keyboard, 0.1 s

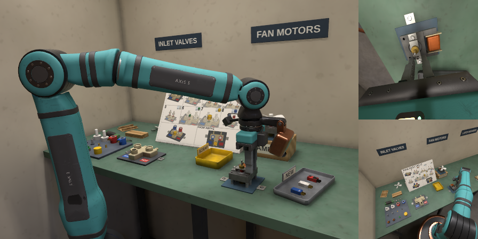R 192 350 753, 0 100 0, 58 0 82, 18. Camera 411, -2 24 97, 100 7 0

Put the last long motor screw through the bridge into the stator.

> z4
